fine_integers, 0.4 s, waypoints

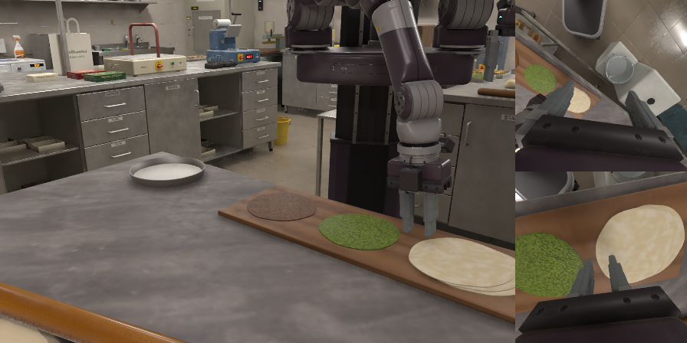R 533 48 55, 6 10 -99, 50 86 11, 29. L 341 236 301, 0 0 -100, 0 100 0, 94. Base. Camera 1292 -108 408, -93 -17 -32, -18 98 -1
53272,4794,5544,8077,29995,1704,2900,34115,23560,30127,-2,-31394,20,9400,0,0,0

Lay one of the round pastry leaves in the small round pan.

53687,4817,2686,8076,29995,1707,2900,34119,23562,30124,-2,-31398,27,9400,6,11,6
